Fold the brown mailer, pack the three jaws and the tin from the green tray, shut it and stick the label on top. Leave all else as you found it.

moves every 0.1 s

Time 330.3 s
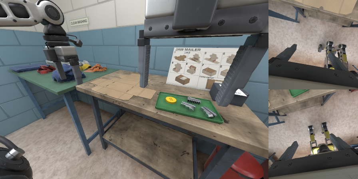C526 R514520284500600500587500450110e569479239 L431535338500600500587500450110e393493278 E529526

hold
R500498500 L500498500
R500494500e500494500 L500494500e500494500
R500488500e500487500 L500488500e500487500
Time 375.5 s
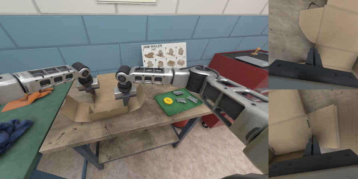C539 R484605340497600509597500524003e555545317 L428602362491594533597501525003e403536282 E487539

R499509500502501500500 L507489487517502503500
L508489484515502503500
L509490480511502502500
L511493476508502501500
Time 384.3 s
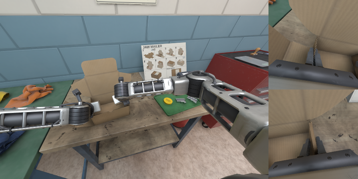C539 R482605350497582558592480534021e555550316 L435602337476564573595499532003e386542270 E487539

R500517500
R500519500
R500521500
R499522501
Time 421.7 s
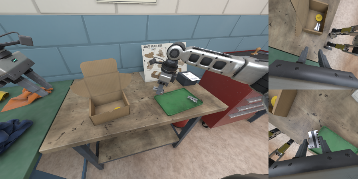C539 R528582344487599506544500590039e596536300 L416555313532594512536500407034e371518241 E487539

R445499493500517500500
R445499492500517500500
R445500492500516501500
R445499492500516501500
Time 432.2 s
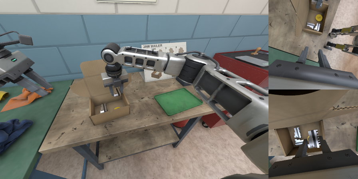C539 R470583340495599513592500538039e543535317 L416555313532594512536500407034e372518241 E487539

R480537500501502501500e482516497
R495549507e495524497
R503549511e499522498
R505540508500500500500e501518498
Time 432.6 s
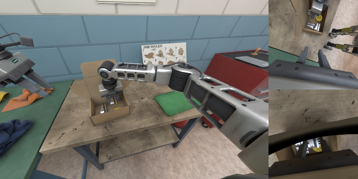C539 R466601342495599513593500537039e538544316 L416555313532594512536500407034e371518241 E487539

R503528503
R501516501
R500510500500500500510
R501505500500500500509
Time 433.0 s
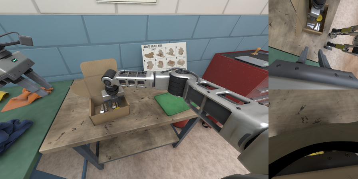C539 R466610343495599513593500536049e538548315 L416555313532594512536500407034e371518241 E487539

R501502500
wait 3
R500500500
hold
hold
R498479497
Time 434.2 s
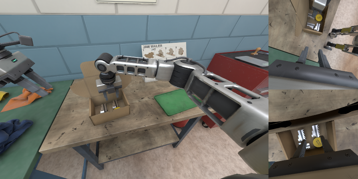C539 R465590340494599514593500537048e538539317 L416555313532594512536500407034e371518242 E487539

R509466500500492502500e514481503 L502498502
R515477503501487504500 L513491513499500500500
R517486503502484505500 L525484525
R519489504502482506500 L532478531499500500500e521481536
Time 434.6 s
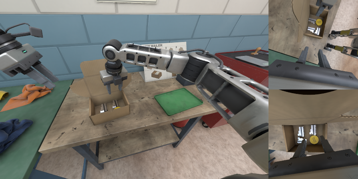C539 R471578341485598514583505555048e547534318 L423549320532594511536499407034e375515248 E487539

R520491504502482506500 L532479531e524481535
R520491504502482506500 L531479531499500499500e528483536
R519491503501482506485 L531480531e530486533
R519491504501482505500 L531479531
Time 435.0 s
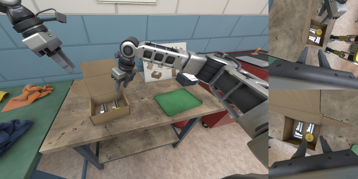C539 R479576342475596512568509573043e561535317 L435542332533594509536497407034e387509263 E487539

R520490504502482505500 L530480531499499500500
R519490504502482506500 L520487535
R518490505502482506500 L509496537
R516491507501482506500 L502501525500500499500
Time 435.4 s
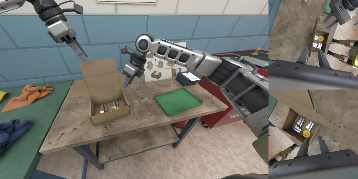C539 R488571344463593505542512590033e571537314 L444537347533594508536495407034e403506276 E487539

R514490509502482506500
R511489511502483505500
R508488513502482505500
R505488517502482506500
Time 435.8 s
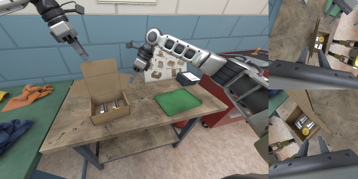C539 R492566350455589497516512598033e575537313 L444537348534594508536495407034e405506278 E487539

R504488518502482506500
R503488518502482506500
R503488518502482505500
R502491519502482505500
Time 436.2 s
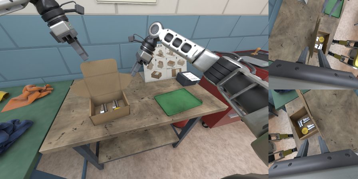C539 R493562356450586488492510599033e569537315 L444537348534594508536495407034e405506278 E487539

R500494519502482506500
R497499518502483506500
R495503516502485505500
R495504511502490503500
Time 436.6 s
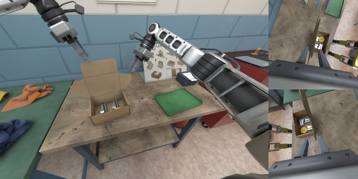C539 R492561364448582476465506594033e558534317 L444537348534594508536495407034e405506278 E487539

R497502506
R500501502501499500500
hold
hold
hold
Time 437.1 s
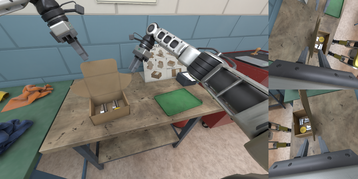C539 R492561365448582476464504593033e555534317 L444537348534594508536495407034e405506278 E487539

hold
hold
L500499499
hold
L500499499
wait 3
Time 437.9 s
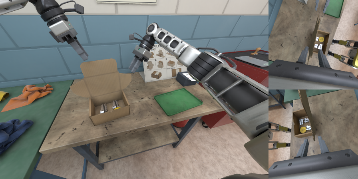C539 R492561365448582476464504593033e555534317 L444537348534594508536495407034e404506278 E487539

R502500502 L502500502 B499500503
R503500504500501500500 L503500505 B497500507
R503499505 L503500507500501500500 B494500511
R504499507500501500500 L504500509500502500500 B493500514
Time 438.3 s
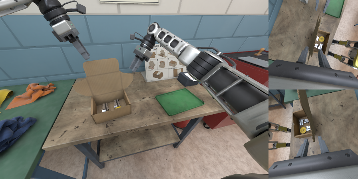C539 R493561367448582476465504593033e554533318 L445537350534594508535495407034e407506280 E487539

R506500508500502500500 L505500511500502500500 B492500517
R508501509500502500500 L507500512500502500500 B491500518
R510500508500502500500 L509500512500502500500 B492500517
R512499506500502500500 L511499510500503500500 B493500514
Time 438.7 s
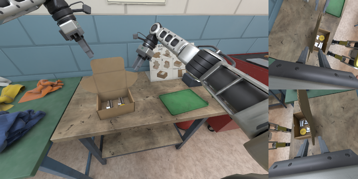C539 R497561371447582478467504594033e553532318 L448536355534594507532495406034e416507284 E487539

R513500505500503500500 L512500510 B495500511
R513501504500503500500 L511501508500502501500 B497500506
R511500501 L510500505500502501500
R510500500500502500500 L509500504500502500500
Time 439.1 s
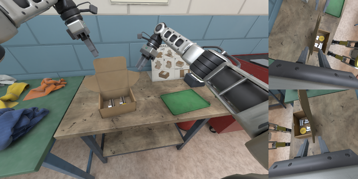C539 R502561372446582479470504595033e556532317 L453536358534594505529495404034e426508287 E487539

R507500500 L507501502
R504500500
L500500500
hold
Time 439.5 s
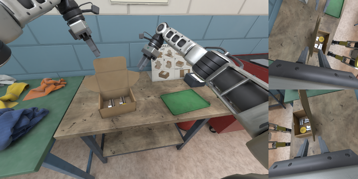C539 R504561372446582480471504596033e559533317 L454537358534594505529495404034e428508287 E487539

hold
L501500500500501500500
hold
hold
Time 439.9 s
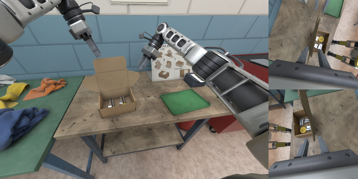C539 R504561372446582480471504596033e559533317 L454537358534594505528495404034e429508287 E487539

L506511502
L511523503
L512529503
L510527502
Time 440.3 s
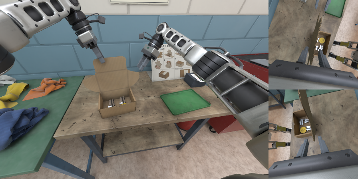C539 R504561371446582480471504596033e559533317 L458546359534594505528495404034e426511288 E487539

L506517501
hold
hold
L500499500500500500496
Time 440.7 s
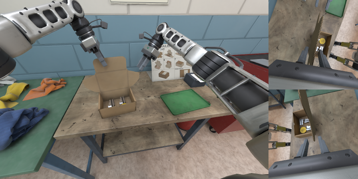C539 R504561372446582480471504596033e559533317 L459549359534594505528495404034e424514288 E487539

hold
L501500500500500500496
hold
L500500500500500500496
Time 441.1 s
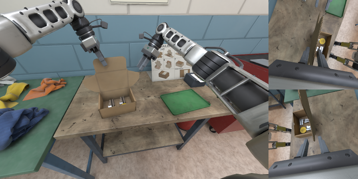C539 R504561372446582480471504596033e559533317 L460549359534594505528495404022e424514288 E487539

hold
L500500500500500500496
hold
L500500500500500500496
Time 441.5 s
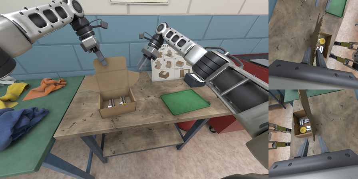C539 R504561372446582480471504596033e559533317 L460549359534594505528495404014e424514288 E487539

hold
L500500500500500500496
hold
L500500500500500500497
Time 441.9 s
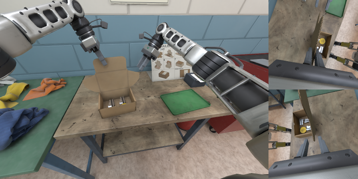C539 R504561372446582480471504596033e559533317 L460549359534594505528495404005e424514288 E487539

hold
L500500500500500500497
hold
L500500500501500500500
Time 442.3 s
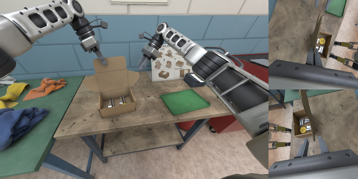C539 R504561372446582480471504596033e559533317 L460549359534594505528495404002e424514288 E487539

L500500498506500502500
L501500496512500504500
L501501494515499505505e461491481
L502501493517500506500
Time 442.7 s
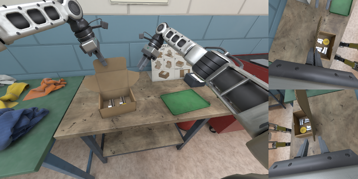C539 R504561372446582480471504596033e559533317 L460549357529593522528513405002e412512284 E487539

L502502493519500506500
L502502493520500506500
L502503493519500506500
L502504494519500506500
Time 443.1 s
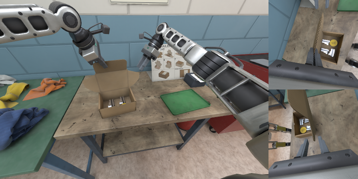C539 R504561372446582480471504596033e559533317 L461549355523587544526538411003e401509277 E487539

L501504495520500506500e486492486
L501505495520500506500
L501506495519500506500
L501506495519500506500
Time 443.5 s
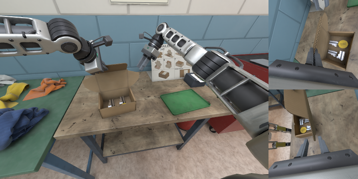C539 R504561372446582480471504596033e559533317 L462551352515570570521567429003e395506271 E487539

L501507496519500506500
L501507497518500506500
L501508497518500506500
L500508498518500507500
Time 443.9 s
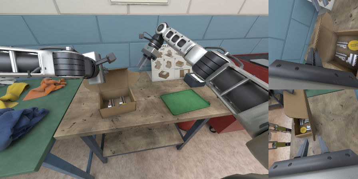C539 R504561372446582480471504596033e559533317 L462554349510549587515586450003e393510271 E487539

L500509499518500507500
L500509499518500506500
L500509499518500506500e504521509
L500510500518500506500e504521509
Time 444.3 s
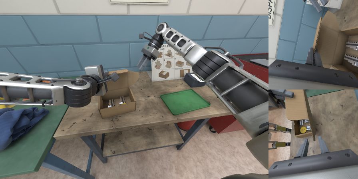C539 R504561372446582480471504596033e559533317 L463556348508523597507597476003e393518274 E487539

hold
L499501502495499499500
L499496504484499496534
L498495504480499495500
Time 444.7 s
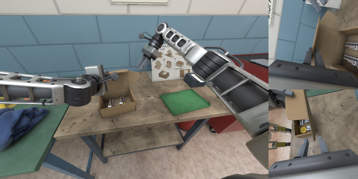C539 R504561372446582480471504596033e559533317 L463556348508528596508596472011e393518274 E487539

L498494505481499495500
L499493504481500494500e502476493
L499493504481500494500
L499493504481500494500
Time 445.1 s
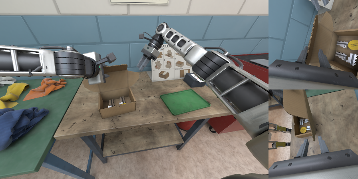C539 R504561372446582480471504596033e559533317 L462554350512555582516581443037e394509271 E487539

L497490497482500494500
L495483483483501492500
L490481475484502490500
L482485476485502490500
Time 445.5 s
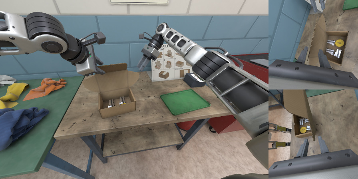C539 R504561372446582480471504596033e559533317 L459547344521572567524562425037e391504265 E487539

L474493482485502490500
L467499487485502490500
L463504489484502491500
L462505491484502491500
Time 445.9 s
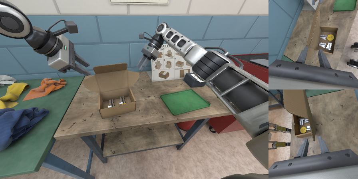C539 R504561372446582480471504596033e559533317 L447546339531580551528544415037e382509257 E487539

L464507495485502490500
L468511501485502490500e496512499
L474517509485502491500
L481522517485502491500
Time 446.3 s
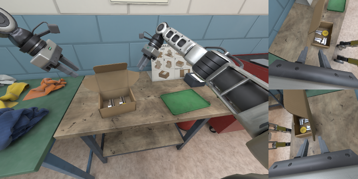C539 R504561372446582480471504596033e559533317 L432551340546584529530516406037e379515257 E487539

L485525522486502491500
L487526524487502492500
L490520519489501494500
L494511511494501496500
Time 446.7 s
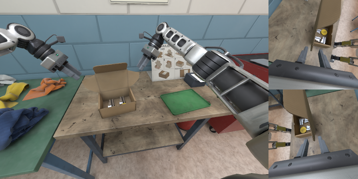C539 R504561371446582480471504596033e559533317 L428560348555582513528497404037e387521269 E487539

L497504505498500498500
hold
hold
hold
R493513497499500499500 L508512500499499500497
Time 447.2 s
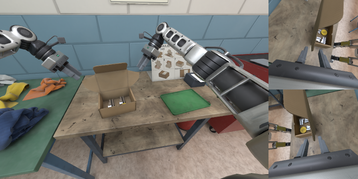C539 R504561372446582480471504596033e559533317 L427561349557581512528494404037e389523271 E487539

R486525495497500499500 L516525501498499500500
R482531493 L520531503e504510506
R483528493 L519528504e505509507
R490517495 L513517502e503505503
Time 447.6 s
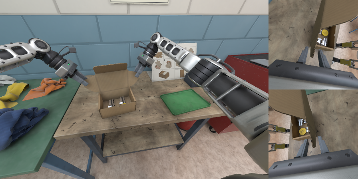C539 R497572369447582478471507596033e557539317 L434572350557582511528493404034e390527273 E487539

R496506498
L500500500
R500500500500499500495 L500500500500500500495
hold
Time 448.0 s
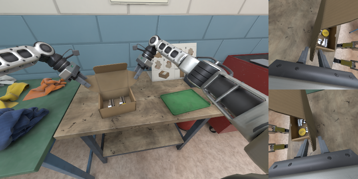C539 R496574368447582478471507595031e557540317 L435574350557582511529493404029e391527273 E487539

R500499500500500500495 L500500500500500500495
R500499500500500500495
R500500500500500500495 L500499500500500500495
R500500500500500500495
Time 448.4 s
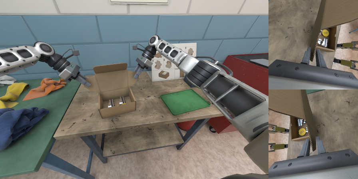C539 R496574368447582477471507595021e557540317 L435574350557582511529493404019e391527273 E487539

R500500500500500500495 L500500500500500500495
R500500500500500500495
R500500500500500500495 L500500500500500500496
R500500500500500500496
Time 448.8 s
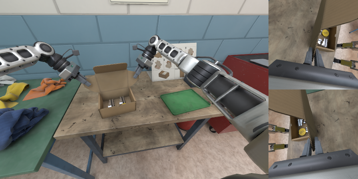C539 R496574368447582477471507595011e557540317 L435574350557582511529493404009e391527273 E487539

R500500500500500500497 L500500500500500500497
R500500500500500500497
L500500499500500500497
R500500499500500500497
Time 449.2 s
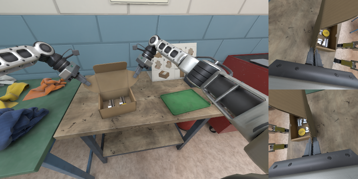C539 R496574369447582478471507595003e557540317 L435574350556582511529493405003e390527273 E487539

hold
L500500499499500500505
R500500499499501500505 L501500499499499500500
R501500497499508499500 L502500497499492500500
